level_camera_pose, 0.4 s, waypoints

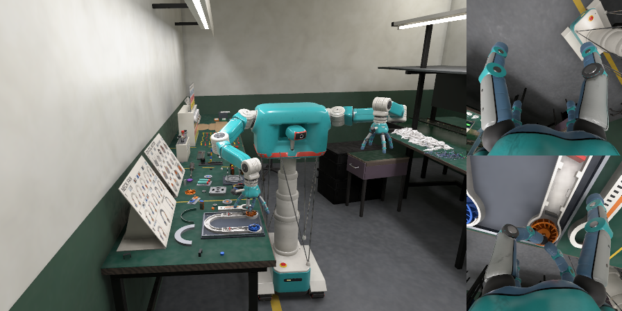R 68 675 1327, -1 100 1, 39 -1 92, 8, tips 0 -12 110, 80 0 120, 0 10 111, -80 0 120. L 710 444 1525, 0 100 0, -100 0 -4, 126, tips 0 73 123, 73 0 123, 0 -73 123, -73 0 123. Base. Camera 1516, -1 30 96, 100 2 0
R517669582499600501539499592008t500500500i500500500m500500500r500500500 L678611631500600500400500496126t500500500i500500500m500500500r500500500 B500500500

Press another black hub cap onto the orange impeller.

R517671582499600501539499592000t500503498m500497497
